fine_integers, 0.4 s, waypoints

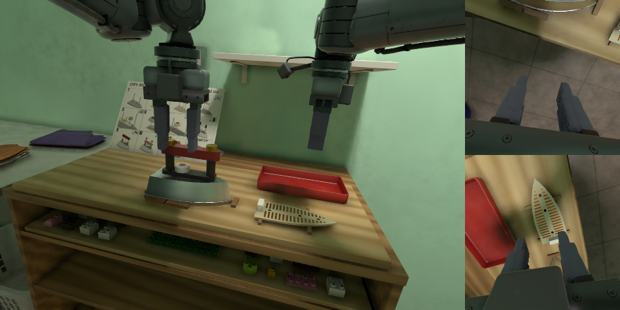R 335 -215 204, 0 0 -100, -82 57 0, 42. L 325 62 201, 0 0 -100, -33 -94 0, 42. Base. Camera -94 70 321, 92 -24 -31, -23 -97 7
33463,-21490,20404,-14599,27805,69,4196,32523,6207,20114,-30960,5313,-75,4176,0,0,0

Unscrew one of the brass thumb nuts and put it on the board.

33441,-21547,20390,-14611,27822,45,4196,32500,6153,20113,-30981,5314,-78,4176,7045,8419,-2056
